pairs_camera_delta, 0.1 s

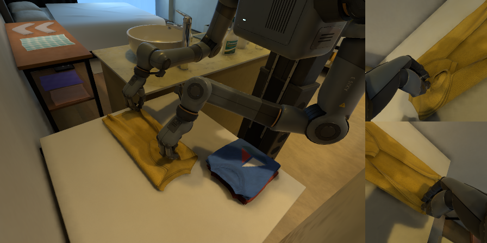R -188 -63 789, 7 70 71, -78 48 -39, 0, tips 18 43 122, 24 58 125, 6 56 125, -13 50 121. L -35 91 609, 8 70 71, 77 -50 40, 0, tips 17 -45 120, 25 -58 124, 6 -57 124, -13 -53 121. Base. Camera 1274, 6 -77 -64

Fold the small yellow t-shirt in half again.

R: position x=-2 y=-1 z=-4 thumb thumb_x=+3 thumb_y=+23 thumb_z=-11 index index_x=-2 index_y=-18 index_z=-8 middle middle_x=+0 middle_y=-9 middle_z=-4 ring ring_x=+0 ring_y=+0 ring_z=+0 | L: position x=-4 y=-2 z=-4 thumb thumb_x=+2 thumb_y=-17 thumb_z=-8 index index_x=-1 index_y=+15 index_z=-6 middle middle_x=+0 middle_y=+7 middle_z=-3 ring ring_x=+0 ring_y=+0 ring_z=+0 | base forward=+0 left=+0 turn_left=+0.0
